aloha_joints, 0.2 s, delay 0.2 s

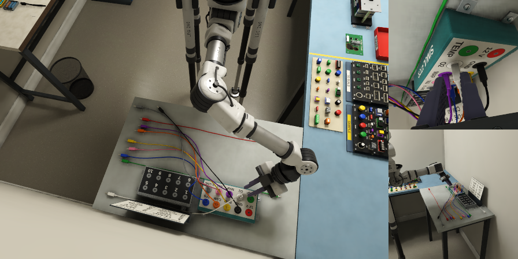R joints 13 98 -112 85 -112 101 -42, 822 110 79, 32 -65 -70, 91 42 2, 19. Torso joints 661. Base. Camera 967 -36 952, -39 -7 -92, -6 100 -5
[0.226, 1.714, -1.962, 1.490, -1.954, 1.771, -0.741, 0.17, 0.661, 0.000, 0.000, 0.000]

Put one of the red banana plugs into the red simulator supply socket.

[0.366, 1.714, -1.788, 1.669, -1.777, 1.643, -0.556, 0.17, 0.661, 0.000, 0.000, 0.000]
